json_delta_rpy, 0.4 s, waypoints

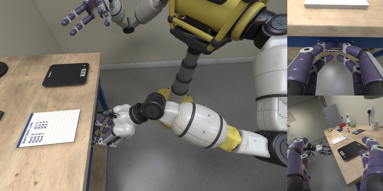R 661 -298 361, 72 69 -9, 63 -70 -33, 202, tips 29 -117 235, 29 116 235, -29 116 235, -29 -116 235. L 878 136 39, 65 -39 -65, -52 -86 0, 13, tips 29 20 235, 29 -19 235, -29 -19 234, -29 19 234. Camera 869 450 692, -38 -46 -80, -79 61 3

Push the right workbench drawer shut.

{"right": {"position": {"x": 0.3, "y": -0.1, "z": -0.7}}, "left": {"position": {"x": 13.4, "y": -8.3, "z": -1.0}, "rotation": {"roll": -0.4, "pitch": -0.5, "yaw": 0.3}, "thumb": {"thumb_x": 0.3, "thumb_y": -0.6, "thumb_z": -0.1}, "index": {"index_x": 0.0, "index_y": -1.4, "index_z": 0.3}, "middle": {"middle_x": 0.0, "middle_y": 0.4, "middle_z": 0.5}, "ring": {"ring_x": 0.0, "ring_y": -0.1, "ring_z": 0.1}}}
